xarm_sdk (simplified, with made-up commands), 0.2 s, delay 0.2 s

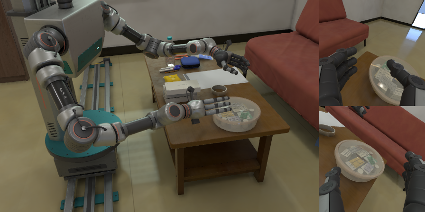R 715 -98 552, 68 70 -22, 68 -49 54, 126, tips 0 -75 145, 23 74 147, 0 74 147, -23 74 147. L 814 160 609, 77 -59 -27, -60 -80 5, 61, tips 0 40 145, 23 -38 147, 0 -38 147, -23 -38 147. Base. Camera 763 -1158 1226, -22 81 -54, 97 24 -5
right.set_servo_cartesian([714.8, -98.1, 551.5, 112.5, -54.0, 117.0])
right.set_gripper_position(850)
right.move_thumb(0.0, -75.4, 145.1)
right.move_index(23.0, 73.7, 146.7)
right.move_middle(0.0, 73.7, 146.7)
right.move_ring(-23.0, 73.7, 146.7)
left.set_servo_cartesian([814.3, 159.8, 609.0, 170.3, -74.2, -27.3])
left.set_gripper_position(412)
left.move_thumb(0.0, 40.3, 145.1)
left.move_index(23.0, -38.5, 146.8)
left.move_middle(0.0, -38.5, 146.8)
left.move_ring(-23.0, -38.5, 146.8)
base.move(0.0, 0.0, 0.0)

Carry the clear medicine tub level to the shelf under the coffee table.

right.set_servo_cartesian([723.9, -83.5, 536.5, 142.2, -67.7, 86.6])
right.move_thumb(0.0, -75.3, 145.1)
right.move_index(23.0, 73.6, 146.8)
right.move_middle(0.0, 73.6, 146.8)
right.move_ring(-23.0, 73.6, 146.8)
left.set_servo_cartesian([833.0, 147.3, 582.6, 119.5, -47.7, 27.4])
left.move_thumb(0.0, 39.9, 145.1)
left.move_index(23.0, -38.7, 146.9)
left.move_middle(0.0, -38.7, 146.9)
left.move_ring(-23.0, -38.7, 146.9)
